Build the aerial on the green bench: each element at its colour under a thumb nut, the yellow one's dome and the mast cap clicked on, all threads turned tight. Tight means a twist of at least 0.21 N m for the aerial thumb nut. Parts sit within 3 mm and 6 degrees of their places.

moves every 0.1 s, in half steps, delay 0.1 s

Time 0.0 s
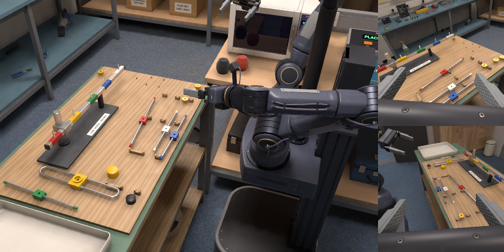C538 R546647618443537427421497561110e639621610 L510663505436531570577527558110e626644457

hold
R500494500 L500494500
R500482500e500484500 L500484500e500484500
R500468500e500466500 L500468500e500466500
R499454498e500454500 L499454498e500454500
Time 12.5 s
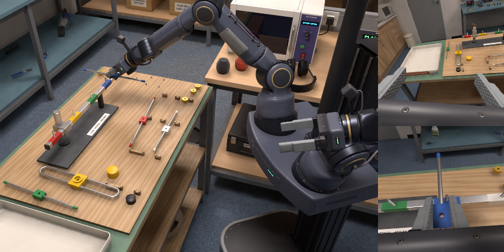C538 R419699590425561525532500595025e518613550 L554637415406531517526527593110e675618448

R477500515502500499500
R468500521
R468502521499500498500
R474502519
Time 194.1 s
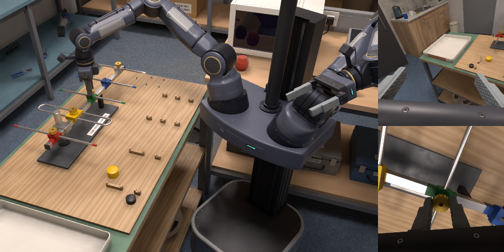C538 R404707566500600500489500599026e468629607 L572637447410531468476527593110e661618535

R503498501500592500500
R503498501500618500500e505482485
R501498502500618500500
R501498502501618502500
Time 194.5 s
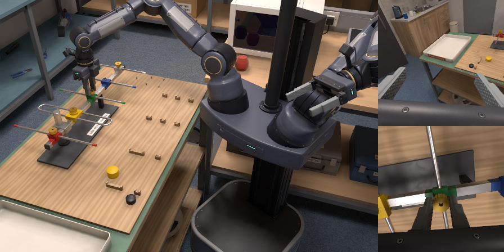C538 R404707566500600499558500581025e469626604 L572637447410531468476527593110e661618535

R501500502501616502500
R501500502500618500500e502484484
R501500502502618499500
R501500502502618499500
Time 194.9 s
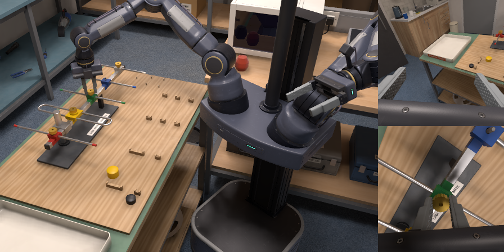C538 R404707566500600500599500512025e470622601 L572637447410531468476527593110e661618535

R501500502502618499500
R501500502502616499500e502490484
R501500502502616499500
R501500502502616499500
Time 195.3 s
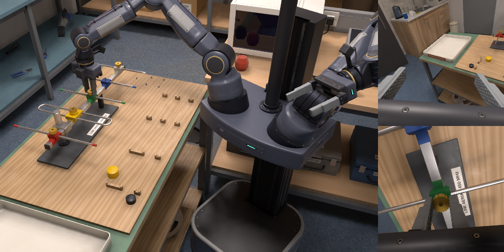C538 R404707566500600500576500434025e470619597 L572637447410531468476527593110e661618535

R501500502502618499500
R501500502500618500500
R501500502500616500500e502492484
R501500502500616500500
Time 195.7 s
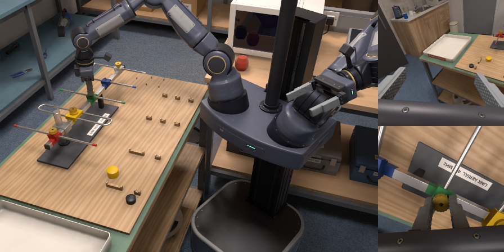C538 R404707566500600500511500401025e471617593 L572637447410531468476527593110e661618535

R501500502500616500500
R501500502500616500500
R501500502500616500500e499492484
R501500502500616500500
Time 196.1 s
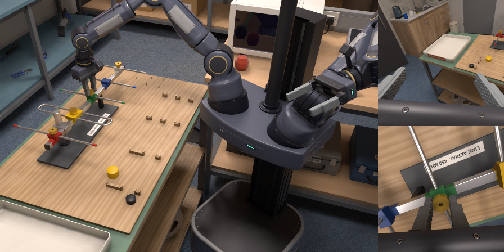C538 R404707566500600500427500431025e471614588 L572637447410531468476527593110e661618535

R501500502500618500500
R501500502500618500500
R501500502500618500500e501496483
R501500502500616500500
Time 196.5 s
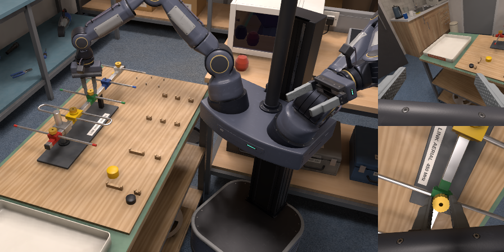C538 R404707566500600500400500498025e471613585 L572637447410531468476527593110e661618535

R501500502500608500512
R501500502500574500500
R501500502500536500500
R502500499500512500500
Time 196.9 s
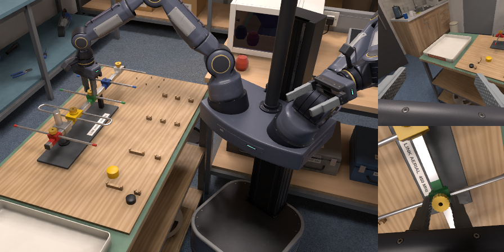C538 R404707567500600500419500559037e472612582 L572637447410531468476527593110e661618535

R503498498500498500500
R503498498500458500500
R502498499500412500500
R500500500500388500500e496510524
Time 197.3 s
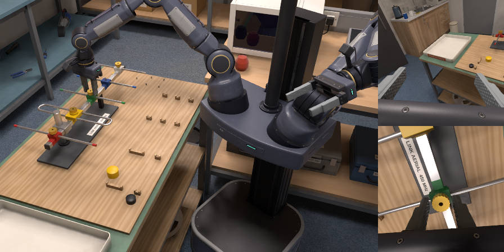C538 R404707566500600500406500534037e472612583 L572637447410531468476527593110e661618535

R501498502500384500500
R501498502500382500500
R502498499500382500500
R502498499500382500500
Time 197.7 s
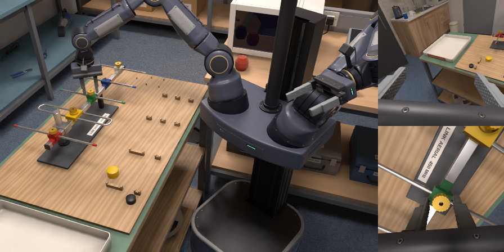C538 R404707566500600500407500463037e471614586 L572637447410531468476527593110e661618535

R503498501500384500500e496512524
R503498501500384500500
R503500501500384500500
R502500499500384500500
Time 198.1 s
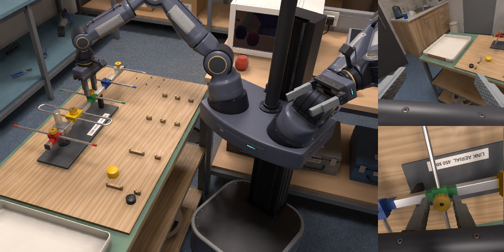C538 R404707566500600500466500406037e471616591 L572637447410531468476527593110e661618535

R502500499500384500500
R500498500500384500500e495514522
R500498500500384500500
R500498500500384500500
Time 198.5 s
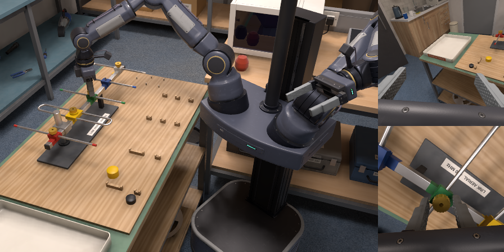C538 R404707566500600500546500411037e471618594 L572637447410531468476527593110e661618535

R502498499500382500500
R503498501500382500500e497516521
R503498501500382500500
R501500502500382500500
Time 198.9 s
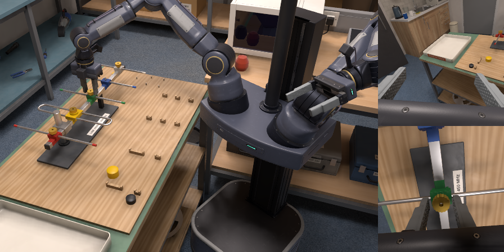C538 R404707566500600500599500484037e470621599 L572637447410531468476527593110e661618535

R502500499501382502500
R502498499500384500500e497518521
R502498499500382500500
R500498500500382500500
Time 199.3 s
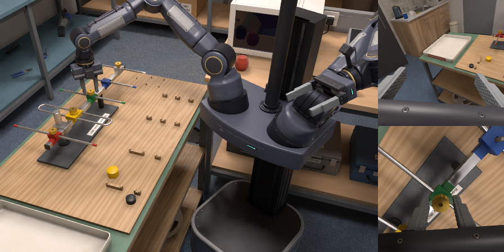C538 R404707566500600500578500562037e469625603 L572637447410531468476527593110e661618535

R502498499498380501500
R502498499500382500500e497522521
R503500501500390500478
R500498500500420500500
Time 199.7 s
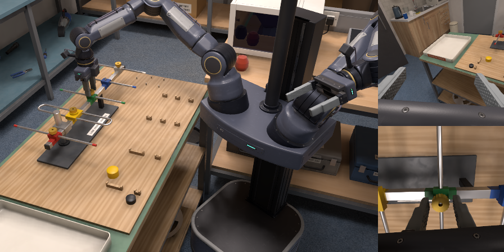C538 R404707566500600500507500600037e468629607 L572637447410531468476527593110e661618535

R502498499500458500500
R502498499500486500500
R502498499500496500500
hold
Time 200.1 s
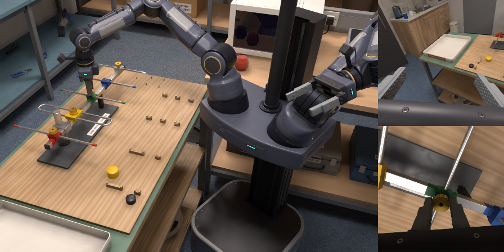C538 R404707566500600500487500599025e468630607 L572637447410531468476527593110e661618535

hold
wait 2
R501500502500546500500
R501500502500592500500
R501500502500616500500e504484488
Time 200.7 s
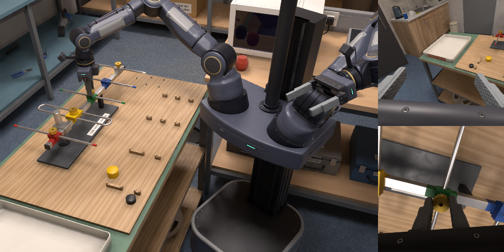C538 R404707566500600500507500600025e468629607 L572637447410531468476527593110e661618535

R501500502500618500500
R501500502501616502500
R501500502501618502500
R501500502500618500500e504484483
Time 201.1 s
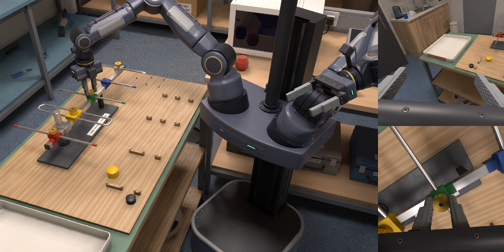C538 R404707566500600500578500562025e469625603 L572637447410531468476527593110e661618535

R501500502500618500500
R501500502500616500500
R501500502502616499500
R501500502502616499500e501488483
